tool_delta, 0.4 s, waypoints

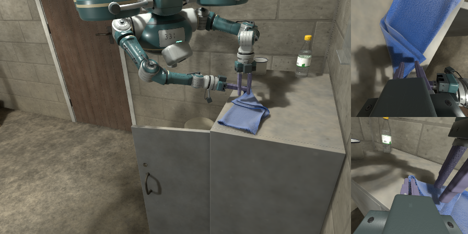R 288 491 1108, 96 26 6, 8 -9 -99, 4. L 270 474 1033, 0 100 -4, -100 0 -6, 28. Camera 1435, -3 49 87, 100 7 0

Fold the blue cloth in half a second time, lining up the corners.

R500500500500500500496 L499497516492497500500
